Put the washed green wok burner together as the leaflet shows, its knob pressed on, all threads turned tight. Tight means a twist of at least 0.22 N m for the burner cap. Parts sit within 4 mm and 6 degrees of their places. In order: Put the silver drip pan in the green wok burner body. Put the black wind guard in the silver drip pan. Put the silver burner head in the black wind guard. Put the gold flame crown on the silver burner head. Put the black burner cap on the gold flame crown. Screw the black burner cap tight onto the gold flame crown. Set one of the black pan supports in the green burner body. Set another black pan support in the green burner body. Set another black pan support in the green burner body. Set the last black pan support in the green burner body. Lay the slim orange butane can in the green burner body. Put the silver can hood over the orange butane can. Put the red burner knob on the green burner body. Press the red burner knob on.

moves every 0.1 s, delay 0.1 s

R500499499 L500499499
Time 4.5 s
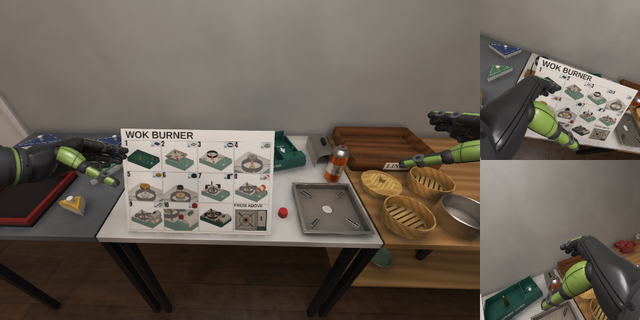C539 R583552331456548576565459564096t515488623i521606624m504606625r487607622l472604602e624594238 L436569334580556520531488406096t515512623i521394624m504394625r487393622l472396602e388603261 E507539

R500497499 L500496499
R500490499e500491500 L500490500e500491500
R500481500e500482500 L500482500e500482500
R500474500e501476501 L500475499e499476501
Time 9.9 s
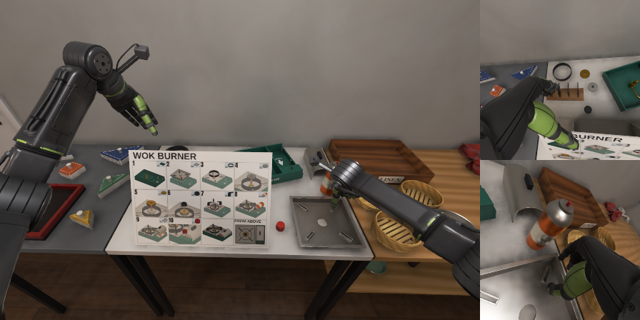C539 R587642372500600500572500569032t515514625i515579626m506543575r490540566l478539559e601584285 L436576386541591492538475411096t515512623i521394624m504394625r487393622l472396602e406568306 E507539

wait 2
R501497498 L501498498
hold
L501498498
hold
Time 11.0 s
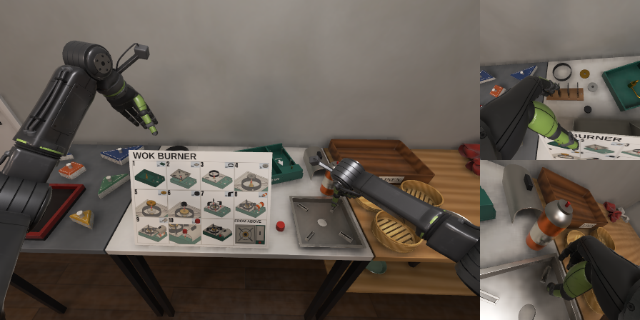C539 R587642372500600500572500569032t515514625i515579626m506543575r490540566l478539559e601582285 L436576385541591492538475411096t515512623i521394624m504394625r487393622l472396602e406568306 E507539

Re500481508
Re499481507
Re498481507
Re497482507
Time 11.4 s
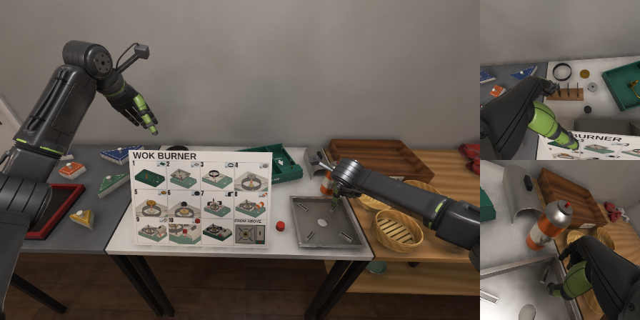C539 R587641372500600500572500569032t515514625i515579626m506543575r490540566l478539559e603574287 L436576385541591492538475411096t515512623i521394624m504394625r487393622l472396602e406568306 E507539

Re496485507
hold
R500499498
hold
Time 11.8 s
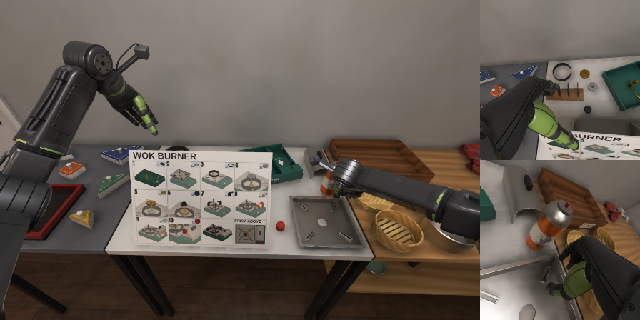C539 R586642372500600500572500569032t515514625i515579626m506543575r490540566l478539559e602567289 L436576385541591492538474411096t515512623i521394624m504394625r487393622l472396602e406568306 E507539

hold
R500507500
R499516500
R499520500
R500520500500500501500
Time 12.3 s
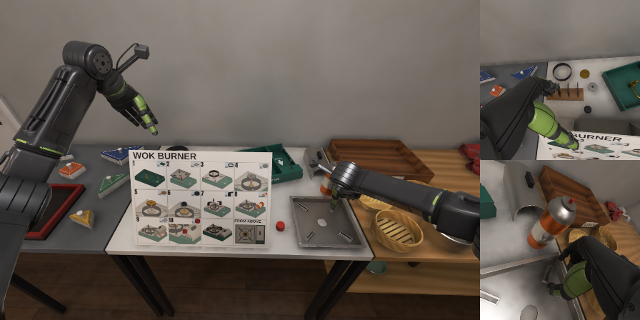C539 R586645372500600500572500569032t515514625i515579626m506543575r490540566l478539559e601569290 L436576385541591492538475411096t515512623i521394624m504394625r487393622l472396602e406568306 E507539

R500517499
R500513498
R500507499
hold
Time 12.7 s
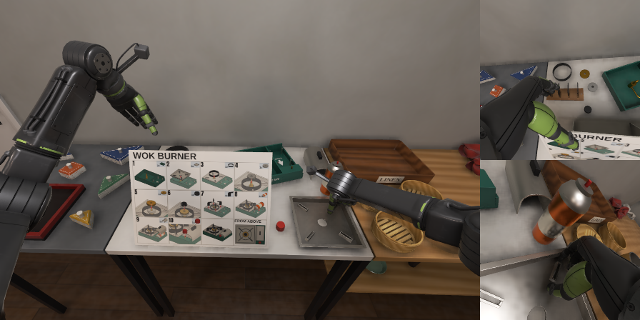C539 R586653372499600500572501569032t515514625i515579626m506543575r490540566l478539559e599574290 L436576385541591492538475411096t515512623i521394624m504394625r487393622l472396602e406568306 E507539

hold
Rt500505500i500495500
hold
Ri500494500
Rt500505500i500494500
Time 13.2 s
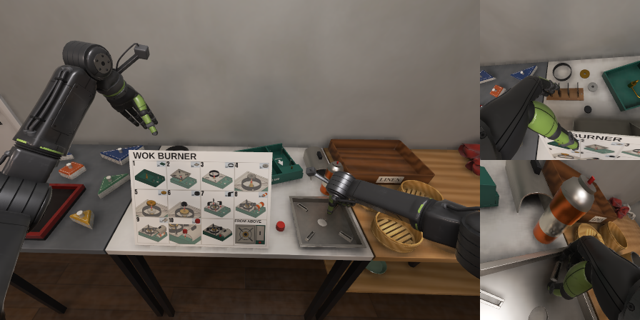C539 R586654373499600500572500569028t515517625i515576626m506543575r490540566l478539559e598574290 L436576385541591492538475411096t515512623i521394624m504394625r487393622l472396602e406568306 E507539

Rt500505500i500494500
Rt500505500i500494500
Rt500509498i501490498m500500499
R501500498t502528492i504472491m500500497r500500498l501500498
Rt505544481i508457479r500500497
Rt506549476i509453474m500500497r500500497l501501497
R500498499t506550475i509453474m500500497r500500497
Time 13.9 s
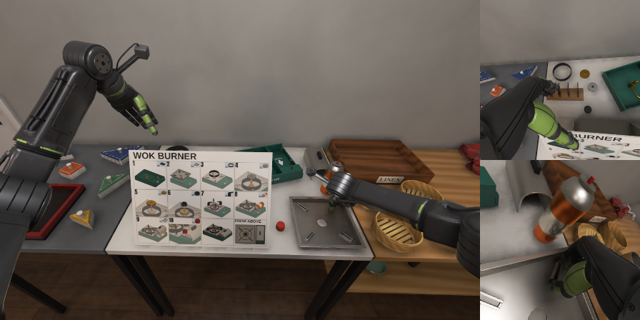C539 R586654373499600500572500569020t515522624i515570625m506543572r490540564l479539557e598574290 L436576385541591492538475411096t515512623i521394624m504394625r487393622l472396602e406568306 E507539

R500489499t506549476m500500497r500500497l501500498
R501477499t505546477i510450473m500500497r500500497l500500498
R502464495500498500500t505543478i510448473m500500497r500500497l500500498
R501455491500496500500
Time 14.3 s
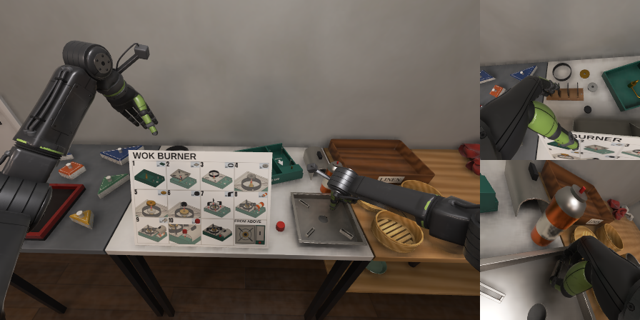C539 R586648372500600500572500570017t516527624i514575625m506543568r490540561l479540555e600572289 L436576385541591491538474411096t515512623i521394624m504394625r487393622l472396602e406568305 E507539

R501450489500495500500m500500497r500501497l500501498
R502449489499494501500
R502449488499494501500
R502449488499495501500t504542479i510447473m500501498r499501499l500501498
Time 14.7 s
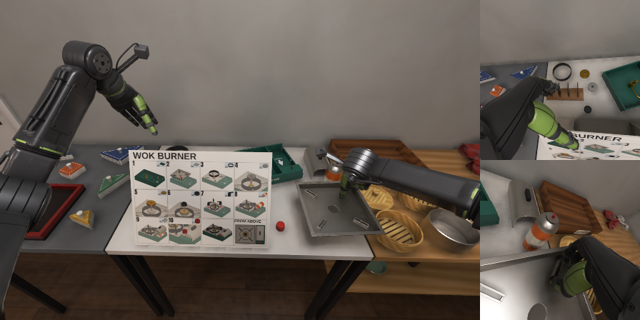C539 R587627368500600500566500575017t516527624i514575625m506544565r490541558l479541552e608561285 L436576385541591492538475411096t515512623i521394624m504394625r487393622l472396602e405568306 E507539

R502450488499495501500
R502450487499494500500
R502450486499494500500m500501499r500501499
R502450486499494501500
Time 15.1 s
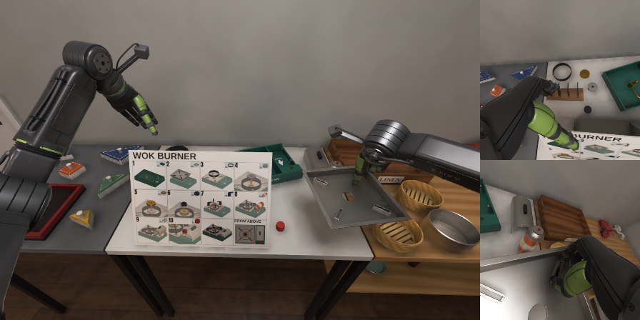C539 R588606363500600500559500580018t516527624i514575625m506545563r490542557l478542551e615552279 L436576385541591492538474411096t515512623i521394624m504394625r487393622l472396602e405568306 E507539

R502451485499494501500
R502451484499494500500e506479488
R502452483499492500500
R502455482499491500500
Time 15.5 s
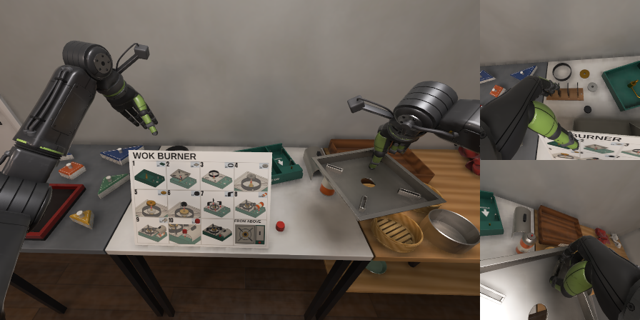C539 R588585357500600500551500586018t515527624i514575625m506545563r490542556l478542551e619543272 L436576385541591492538475411096t515512623i521394624m504394625r487393622l472396602e405568306 E507539

R502469483499491500500
R502483487499492500500
R501493493499495501500
R501497497
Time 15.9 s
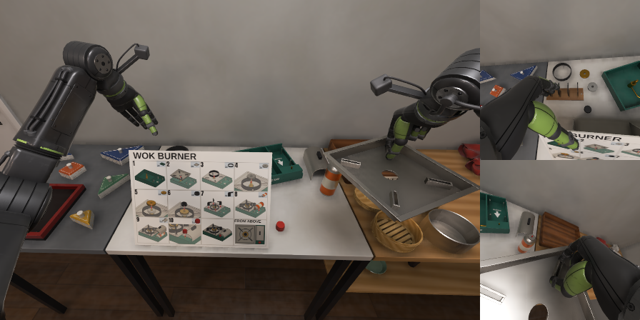C539 R589574352500600499540501592018t515527624i514575625m506545563r490542556l478542551e622539267 L436576386541591492538475411096t515512623i521394624m504394625r487393622l472396602e405568306 E507539

hold
R499499499499500500500
hold
B504499507
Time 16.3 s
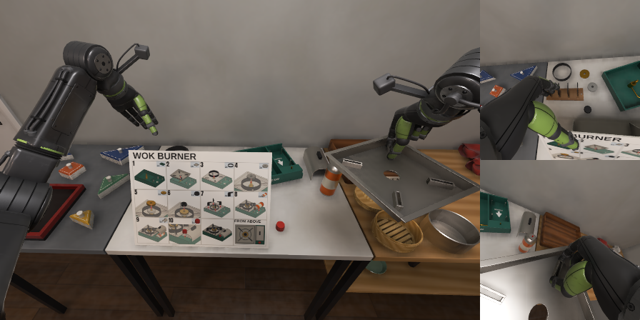C539 R589574351500600499540501592018t515527624i514575625m506545563r490542556l478542551e623539266 L436576386541591492538475411096t515512623i521394624m504394625r487393622l472396602e405568306 E507539

B511498518
B520497531
B527496543
B534495553
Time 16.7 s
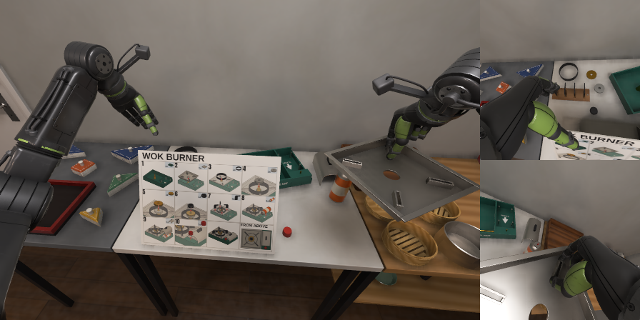C539 R589573352500600499540501592018t515527624i514575625m506545563r490542556l478542551e623539265 L436576387541591492538475411096t515512623i521394624m504394625r487393622l472396602e407568308 E507539

B539495562
B543495568
B546494573
B547494575
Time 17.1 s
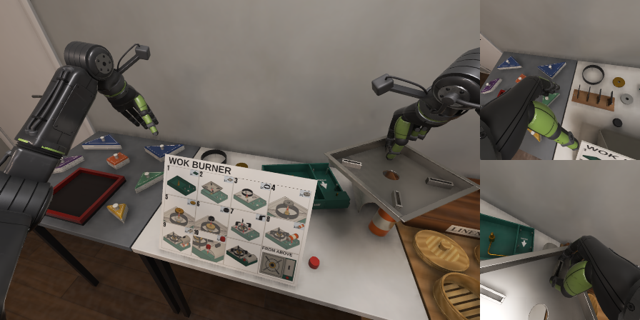C539 R589574352500600498540502592018t515527624i514575625m506545563r490542556l478542551e622539261 L436576386541591492538475411096t515512623i521394624m504394625r487393622l472396602e407568306 E507539

B547495575
B546495573
B543495568
B538495562
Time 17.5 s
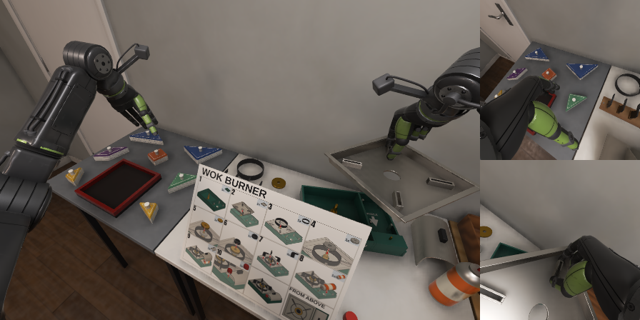C539 R589574351500600498540502592018t515527624i514575625m506545563r490542556l478542551e622539260 L436576385541591492538475411096t515512623i521394624m504394625r487393622l472396602e407568306 E507539

B533495553
B527496543
B519497530
B511498518
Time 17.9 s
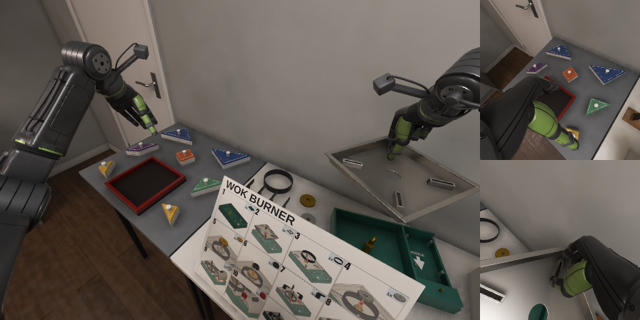C539 R589574351500600498540502592018t515527624i514575625m506545563r490542556l478542551e623539262 L436576385541591492538474411096t515512623i521394624m504394625r487393622l472396602e405568305 E507539

hold
hold
hold
hold
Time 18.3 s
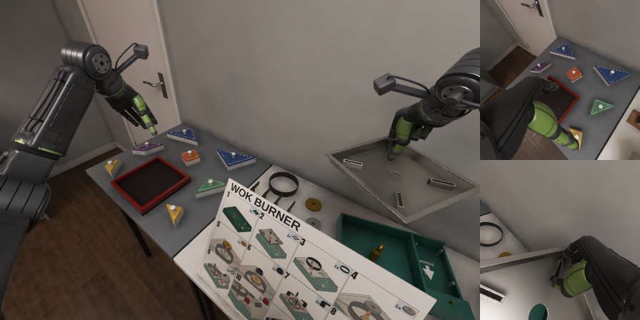C539 R589573351500600499540501592018t515527624i514575625m506545563r490542556l478542551e623539265 L436576385541591492538475411096t515512623i521394624m504394625r487393622l472396602e405568305 E507539

hold
hold
hold
hold
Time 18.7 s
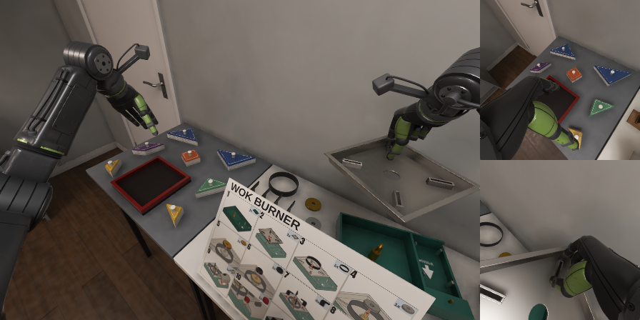C539 R589574351500600498540502592018t515527624i514575625m506545563r490542556l478542551e622539266 L436576386541591491538474411096t515512623i521394624m504394625r487393622l472396602e406568306 E507539

hold
hold
E496501
E477507
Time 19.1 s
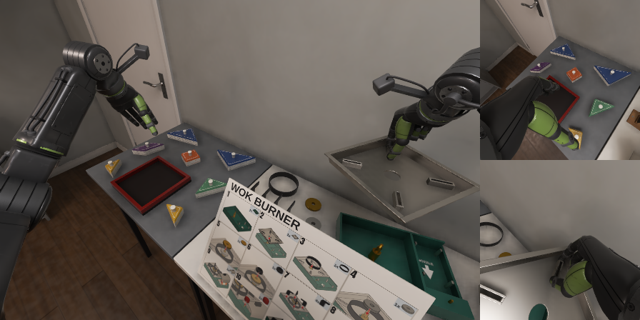C539 R589574351500600499540501592018t515527624i514575625m506545563r490542556l478542551e623539266 L436576385541591492538475411096t515512623i521394624m504394625r487393622l472396602e405568306 E507539

Rt504542479i510446472r500501500 E445515
E412525
E387532
E378534
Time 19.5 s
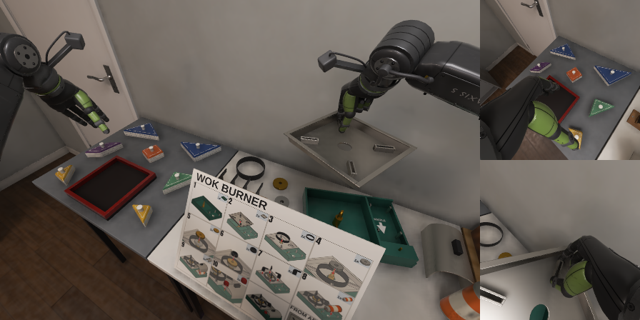C543 R557572370500600499516501599018t514527624i515575625m506545563r490543556l478542551e610538295 L400575366542591502559474423096t515512623i521394624m504394625r487393622l472396602e390567281 E493543

E387531
E413524
hold
hold
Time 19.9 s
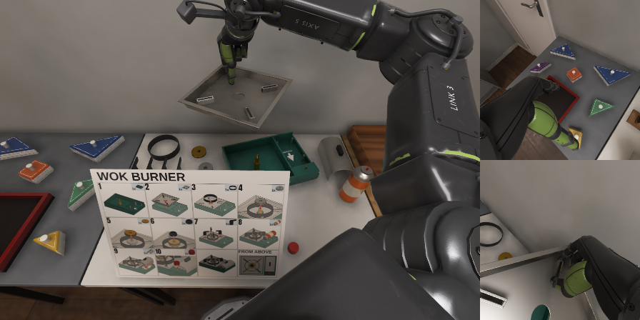C550 R489570382501600499471501596018t514527623i515575625m506545563r490543556l478542551e569535338 L350572308537591520587475457096t515512623i521394624m504394625r487393622l472396602e378564228 E467550

hold
hold
hold
hold
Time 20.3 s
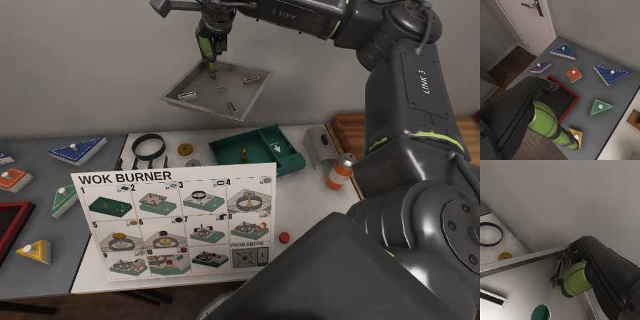C551 R481570381501600499466501594018t514527623i515575625m506545563r490543556l478542551e564535342 L346572301536591522589475461096t515512623i521394624m504394625r487393622l472396602e379564222 E464551

hold
R504497500499503500500
R509497501499507500500
R516501502499511500500
R522508503499514499500
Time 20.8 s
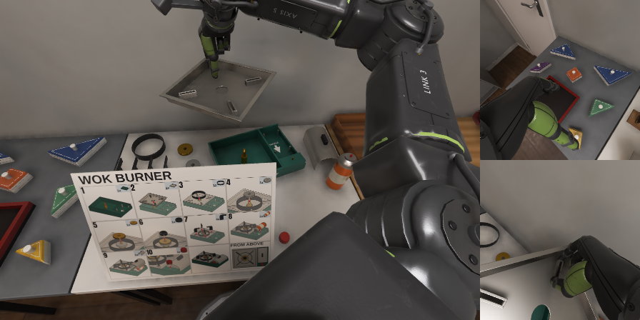C551 R484569382500600498473502596018t514527623i515575625m506545563r490543556l478542551e565535342 L346572301536591522589475461096t515512623i521394624m504394625r487393622l472396602e379564222 E464551

R526519505499516499500
R527530505499517500500
R527537505499516500500
R525539505499515500500
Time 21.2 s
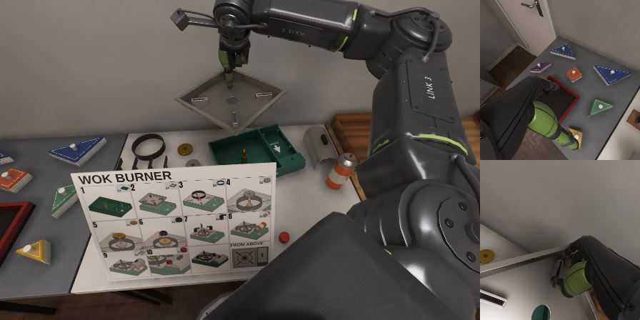C551 R495580384500600497497503600018t514527623i515575625m506545563r490543556l478542551e569538341 L346572301536591522589475461096t515512623i521394624m504394625r487393622l472396602e379564222 E464551

R522541504499514500500
R521542504499513500500t507542479
R519543503499512500500
R518543503500512500500
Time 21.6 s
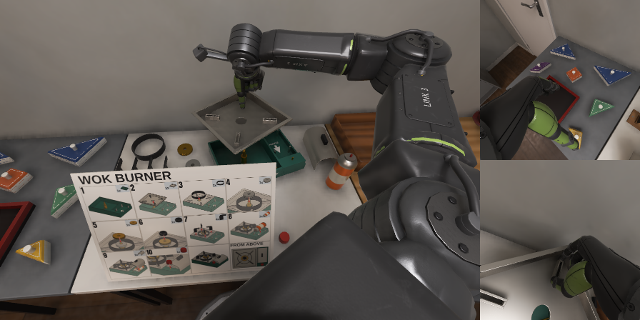C551 R504599386500600496517504598018t514527623i515575625m506545563r490543556l478542551e574545340 L346572301536591522589475461096t515512623i521394624m504394625r487393622l472396602e379564222 E464551

R516543503500512500500
R514542502499512500500e496511502
R510535501499510500500e493508503
R507525500499507500500
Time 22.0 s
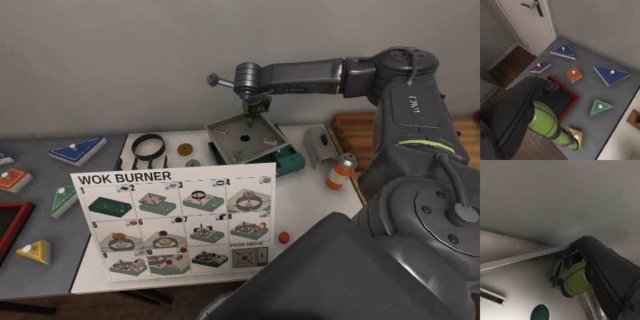C551 R511618388499600496535504594018t514527624i515575625m506545563r490543556l478542551e574551340 L346572301536591522589475461096t515512623i521394624m504394625r487393622l472396602e378564222 E464551

R504512499500504500500
hold
hold
R500498499499500501500
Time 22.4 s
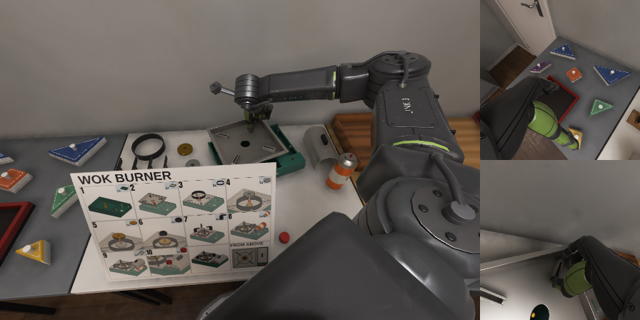C551 R512623388499600497539503592018t514527624i515575625m506545563r490543556l478542551e573553340 L346572301536591522589475461096t515512623i521394624m504394625r487393622l472396602e379564222 E464551

R500498499
R500502499
R499510499501501501500
R499517500501502501500
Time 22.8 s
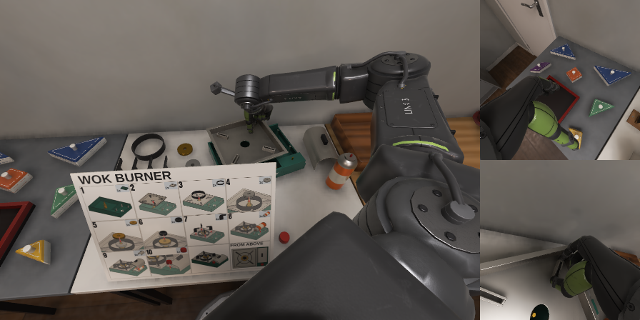C551 R512625388498600497540504592018t514527624i515575625m506545563r490543556l478542551e573553340 L346572301536591522589475461096t515512623i521394624m504394625r487393622l472396602e378564222 E464551

R500521499
R500523499
R500523499
R500520499
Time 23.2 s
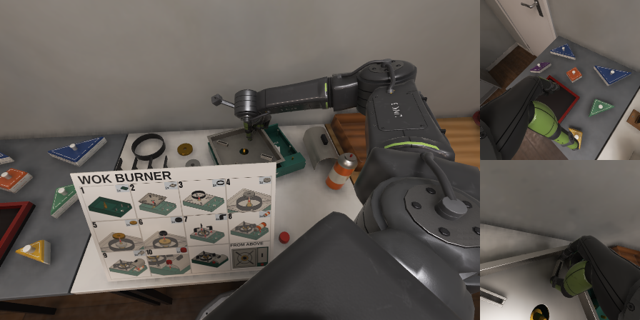C551 R512635388498600498541503591018t515527624i515575625m506545563r490543556l478542551e571557341 L346572301536591522589475461096t515512623i521394624m504394625r487393622l472396602e379564222 E464551

R500516499
R500509499
R500503500t507543478i510447473
Ri510448475
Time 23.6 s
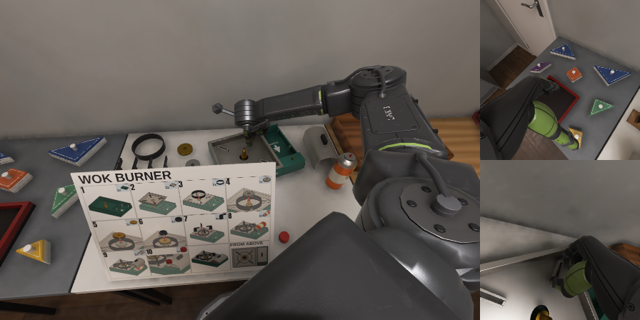C551 R512641389498600498541502591018t514527624i514575624m506545563r490543556l478542551e568560342 L346571301536591522589475461096t515512623i521394624m504394625r487393622l472396602e378564223 E464551

hold
hold
R501502500t504524492i505471492
R501502500500500501500t501500500i501500500
Rt500498500i500503500
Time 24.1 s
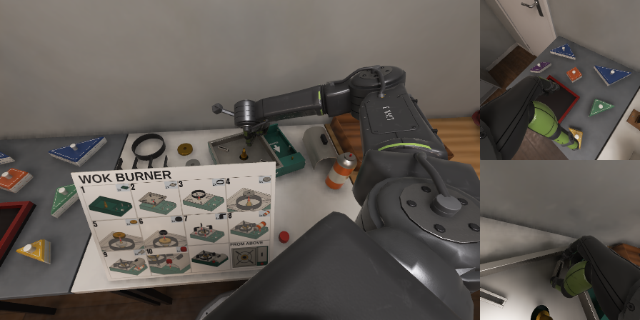C551 R512641389498600499541502591019t514526624i514574624m506545563r490543556l478542551e568560342 L346572302536591522589475461096t515512623i521394624m504394625r487393622l472396602e378564223 E464551

Rt500498499i499506500
Rt501489500i500509501m500499503r500499502l500499501
Rt502489500i501510501m500499506r500500504l501498505
Rt501493500i501511501r500499504l500499504
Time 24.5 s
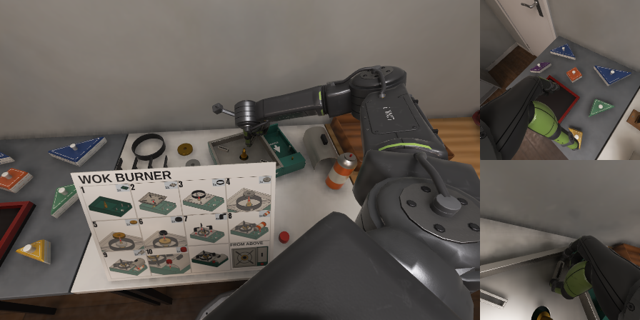C551 R511641389497600499541502591025t514521624i514577624m506545563r490543557l478541551e569560342 L346572302536591522589475461096t515512623i521394624m504394625r487393622l472396602e379564223 E464551

Rt501499500i502511501m500500506l501498504
R502499500i502511501m500500505r500497504l500499504
R502493500i502511500m500499505r500498505
R502486501t500501501i501509500l500501503
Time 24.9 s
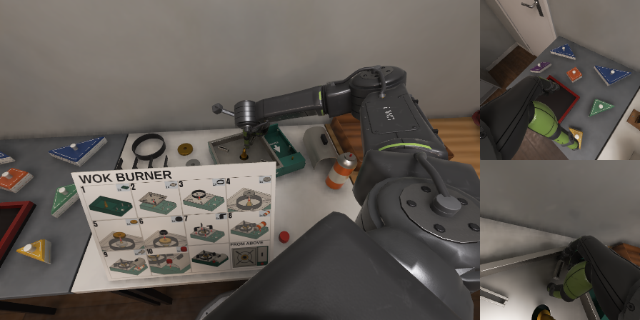C551 R511640389497600499541502591034t515514624i515583626m506544571r490541561l479539556e569560342 L346572302536591522589475461096t515512623i521394624m504394625r487393622l472396602e379564223 E464551

R501480501l501500502
R500483500r500500501
R500490499i501503499
Ri500493500
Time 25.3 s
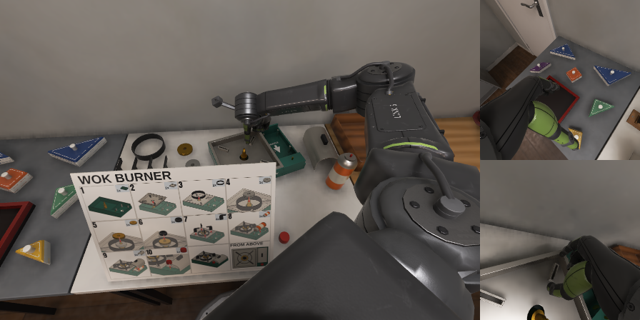C551 R511635388497600499541503591037t515515625i516591626m506543574r490540566l479539559e570558341 L346572301536591522589475461096t515512623i521394624m504394625r487393622l472396602e378564222 E464551

Ri499488500
R501499499i499489500
hold
hold
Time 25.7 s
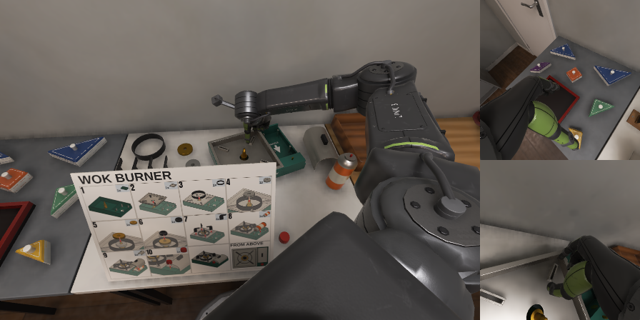C551 R512634388497600498541503591032t515515625i515581626m506543574r490540566l479539560e571558341 L346572301536591522589475461096t515512623i521394624m504394625r487393622l472396602e379564222 E464551

hold
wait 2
R499499498499500501500
R496500496498501503500
R491499493497503507500e498497501
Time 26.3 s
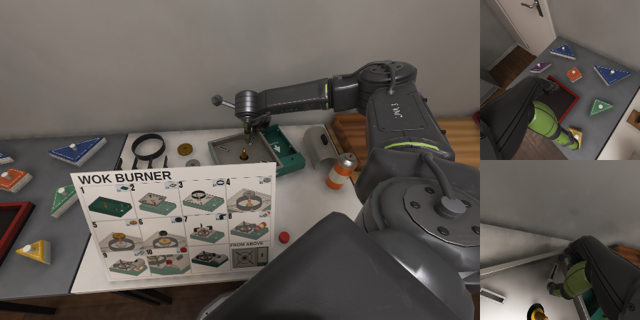C551 R511634388496600497541504591031t515515625i515579625m506543574r490540566l479539560e571557341 L346572301536591522589475461096t515512623i521394624m504394625r487393622l472396602e379564222 E464551

R485498490496505512500e498496501
R479496487494507516500e501495500
R475494484492508520500e501496500
R470491482490510523500e501495500
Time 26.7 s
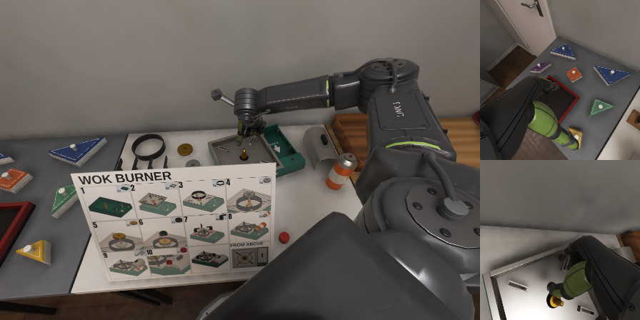C551 R503634383476597491546520586031t515515625i515579625m506543574r490540566l479539560e571556341 L346572301536591522589475461096t515512623i521394624m504394625r487393622l472396602e379564222 E464551

R466486479487513526500e503497499
R461480477485516529500e503496499
R459474476482518531500e504493499
R458465476478520533500e503494499
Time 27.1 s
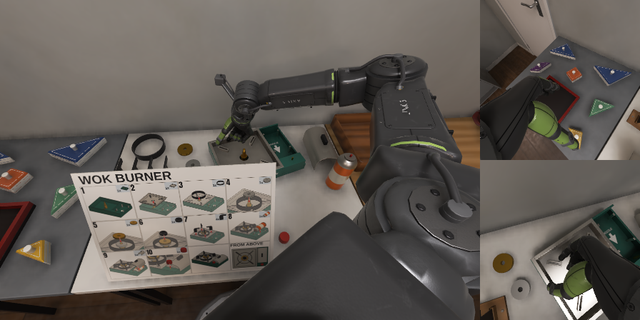C551 R488628375443580483549550572031t515515625i515579625m506543574r490540566l479539560e573554340 L346572301536591522589475461096t515512623i521394624m504394625r487393622l472396602e378564222 E464551

R459458477475523534500e504494499
R460450479471525535500e506493498
R463443482467526536500e506494498
R468436486464526536500e506493497 Le500498500
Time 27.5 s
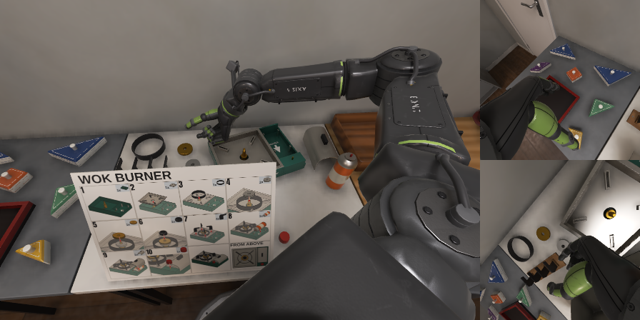C551 R466605365405529492526594523031t515515625i515579625m506543574r490540566l479539560e575551340 L346572301536591522589475461096t515512623i521394624m504394625r487393622l472396602e379564222 E464551

R474433492461526535500e505494497
R481432497457526534500e505495497
R489432502454525534500e507495496
R496437507452524533500
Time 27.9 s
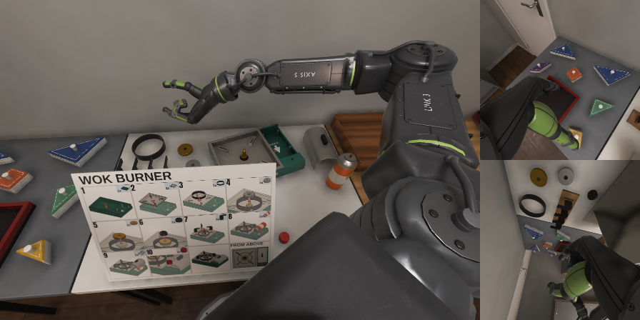C551 R455575365406484530473589463031t515515625i515579625m506543574r490540566l479539560e578548338 L346572301536591522589474461096t515512623i521394624m504394625r487393622l472396602e378564222 E464551

R502442510451523532500
R508448513451521531500
R513456515451519530500
R517465515451518529500
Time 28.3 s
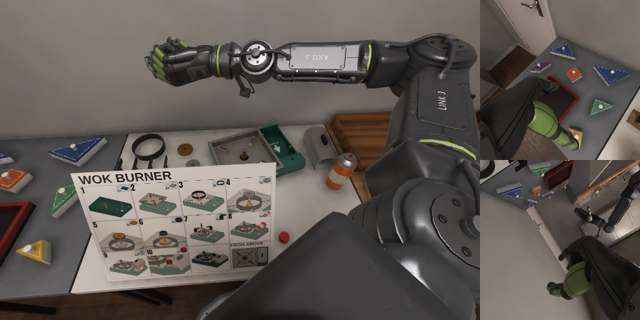C551 R457554371430482569430533437031t515515625i515579625m506543574r490540566l479539560e581545336 L346572301536591522589475461096t515512623i521394624m504394625r487393622l472396602e378564222 E464551

R519473514453517528500
R521481513455516526500e506497496
R521488511457515525500e506494496
R520494509460514523500
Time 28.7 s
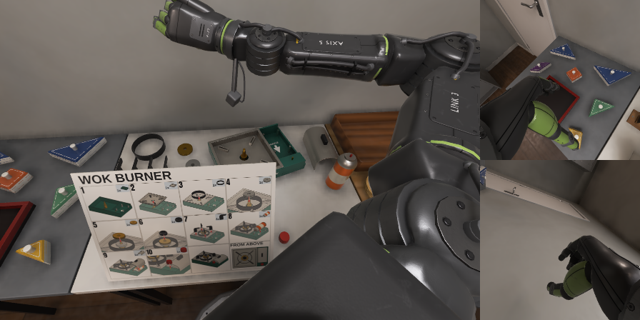C551 R467543379454520586418453467031t515515625i515579625m506543574r490540566l479539560e584544334 L346572301536591522589475461096t515512623i521394624m504394625r487393622l472396602e378563222 E464551

R519499506463514521500
R518502504467513519500
R517504501470512516500e504495497
R516506499474511514500
